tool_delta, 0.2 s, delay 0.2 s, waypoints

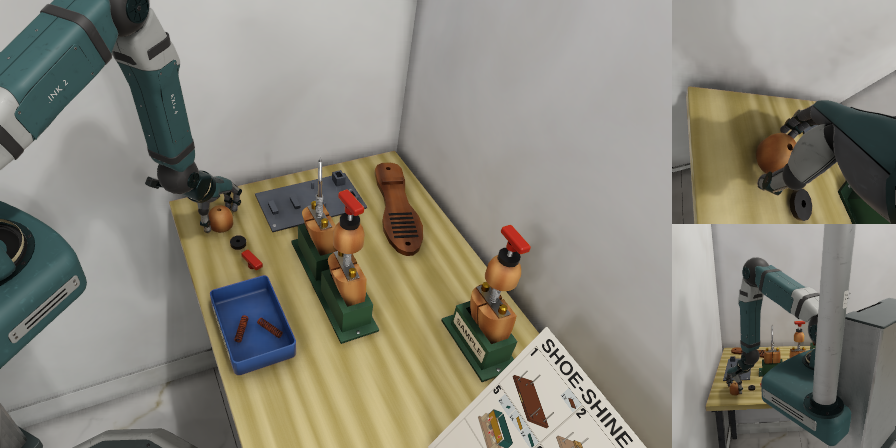R -234 898 949, 0 100 0, 47 0 88, 71, tips 15 4 124, 21 89 125, 4 89 125. Base. Camera 1687, 3 69 72, 100 -4 0

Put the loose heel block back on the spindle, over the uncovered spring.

R500500500500499502475t500515500i500487500m500488500 B500500500
